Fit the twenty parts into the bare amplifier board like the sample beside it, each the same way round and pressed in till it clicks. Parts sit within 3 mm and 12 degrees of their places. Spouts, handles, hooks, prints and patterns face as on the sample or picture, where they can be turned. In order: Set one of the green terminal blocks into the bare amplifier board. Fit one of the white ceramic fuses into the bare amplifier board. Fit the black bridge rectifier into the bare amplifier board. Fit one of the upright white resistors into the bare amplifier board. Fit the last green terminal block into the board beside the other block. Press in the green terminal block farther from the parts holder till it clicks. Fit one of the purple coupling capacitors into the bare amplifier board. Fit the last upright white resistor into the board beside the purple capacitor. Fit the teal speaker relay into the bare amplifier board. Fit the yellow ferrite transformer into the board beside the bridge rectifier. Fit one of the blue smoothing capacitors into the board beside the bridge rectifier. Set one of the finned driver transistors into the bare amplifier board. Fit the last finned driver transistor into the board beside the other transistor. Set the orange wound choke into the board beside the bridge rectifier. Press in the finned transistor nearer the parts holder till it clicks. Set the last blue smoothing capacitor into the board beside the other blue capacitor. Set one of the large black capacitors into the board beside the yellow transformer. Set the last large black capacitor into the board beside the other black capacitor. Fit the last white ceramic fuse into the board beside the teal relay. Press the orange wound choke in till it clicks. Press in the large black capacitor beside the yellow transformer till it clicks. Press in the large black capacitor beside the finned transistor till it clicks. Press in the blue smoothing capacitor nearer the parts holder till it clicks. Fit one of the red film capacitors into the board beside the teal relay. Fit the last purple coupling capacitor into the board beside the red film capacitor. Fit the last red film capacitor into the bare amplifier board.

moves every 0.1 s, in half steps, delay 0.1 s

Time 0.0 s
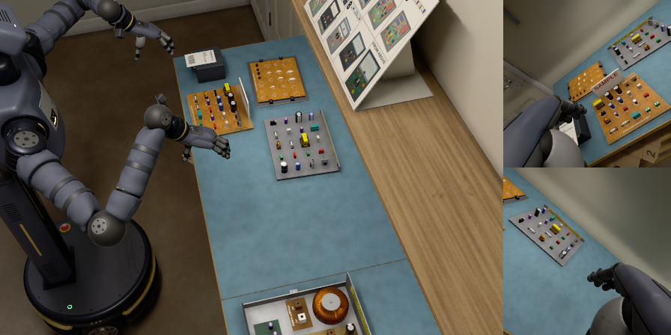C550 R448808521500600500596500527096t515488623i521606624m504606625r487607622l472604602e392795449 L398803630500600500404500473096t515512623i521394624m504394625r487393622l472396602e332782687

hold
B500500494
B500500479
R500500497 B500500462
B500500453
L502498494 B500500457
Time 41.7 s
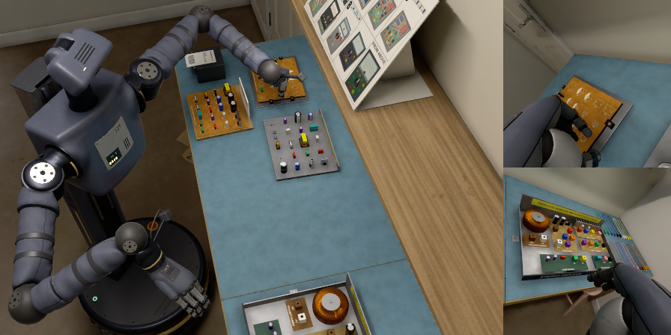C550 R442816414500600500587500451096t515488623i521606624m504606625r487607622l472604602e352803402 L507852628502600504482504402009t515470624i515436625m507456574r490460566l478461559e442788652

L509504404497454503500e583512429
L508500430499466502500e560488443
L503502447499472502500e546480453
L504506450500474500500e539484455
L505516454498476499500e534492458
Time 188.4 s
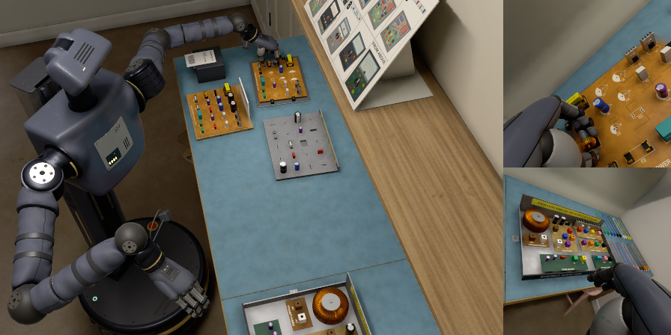C550 R442816414500600500587500451096t515488623i521606624m504606625r487607622l472604602e352803402 L494865688501600501401502490013t514470624i525440625m509442622r490457555l478458551e395813660

L505458497m501494502
L508446488i500499500m499499501r500501502l500501501
L516456472i499498500m497501500r500502506l501502505
L529474454t501499500i499498501r500502504l500502503
L545490436499498502500m498501500r500503504l501502505e527492502
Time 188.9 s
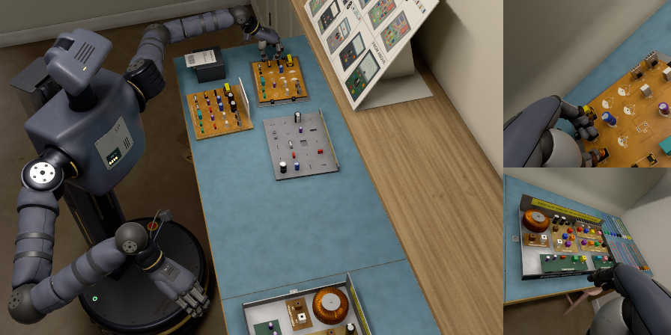C550 R442816414500600500587500451096t515488623i521606624m504606625r487607622l472604602e352803402 L497854685501600501401501490017t514470624i525439625m509437625r490458558l478459553e396809661

L556498421t501496500i499502500m498504500r500501506l501501505e538494502
L561500412t500496500i500505500m499505500e548486502
L560500409500498500500t500496500i500505500e555484500
L558500412t500496500i500504500m500505500e558484497
L554498420499498502500t500496500i500505500m500505500e561484494
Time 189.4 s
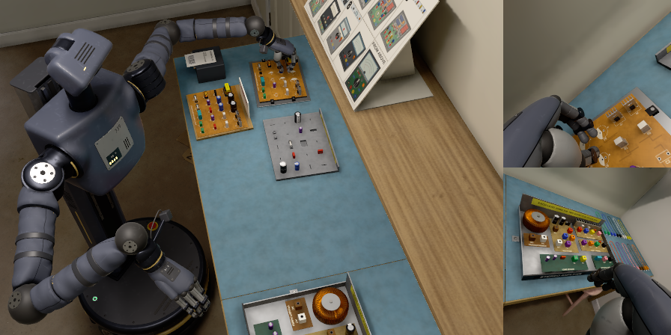C550 R442816414500600500587500451096t515488623i521606624m504606625r487607622l472604602e352803402 L511853663500600500401500488009t515466624i524442625m506442625r490460566l479461559e407805662

L544500435t500496500i500505500m500505500
L531500453t500496500i500505500m500505500
L516500472t500496500i500504500
L506498490t500496500
L501500498t500496499i499503499m500502499
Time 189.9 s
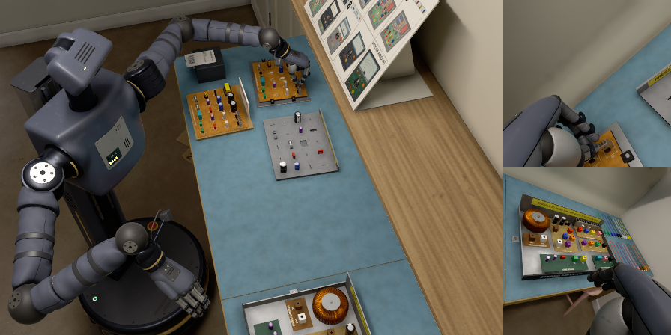C550 R442816414500600500587500451096t515488623i521606624m504606625r487607622l472604602e352803402 L522853647499600500401499487000t515460624i524448626m506449625r490460566l479461560e419801661

Lt501486495i498508497m499507497r500500498l500500498
Lt501484494i497508497m499508496r500500497l501500497
Lt501493498i499504499m500504499
Lt500498499i499501499m500501499r500500497l501500497
Lm500501499r500500497
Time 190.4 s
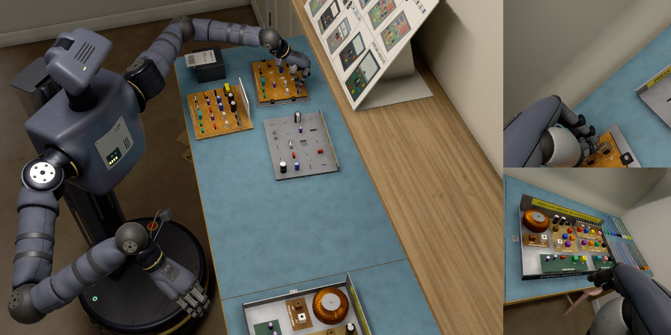C550 R442816414500600500587500451096t515488623i521606624m504606625r487607622l472604602e352803402 L522853647500600500401500487000t515457624i524450626m506450625r490460563l479461557e420801661

L500504500t500498499m500501499r500499498l500499499
L500510500t501495499r500499500
L498514499r500499500
L497514500
L499512502t501496499i501499500
